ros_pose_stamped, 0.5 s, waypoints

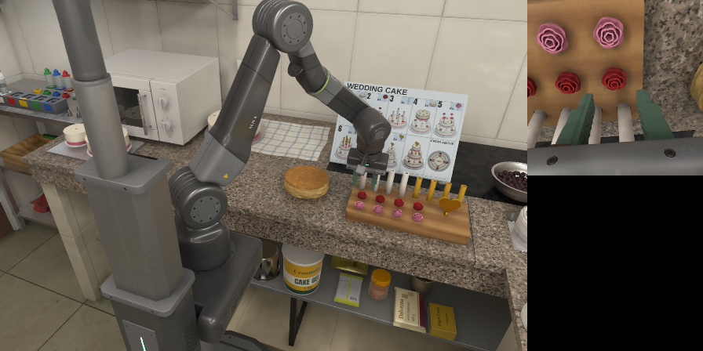R 440 -356 85, 26 1 -97, 0 100 1, 42. Base. Camera -577 -417 743, 78 30 -54, 35 -94 -1
pose: {position: {x: 0.4400, y: -0.3562, z: 0.0849}, orientation: {x: 0.000, y: 0.992, z: 0.003, w: 0.130}}
gripper: {position: 0.0423}
base: {forward: 0.0000, left: 0.0000, turn_left: 0.000}

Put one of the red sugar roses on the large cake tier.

pose: {position: {x: 0.4409, y: -0.3561, z: 0.0509}, orientation: {x: 0.000, y: 0.991, z: 0.003, w: 0.131}}
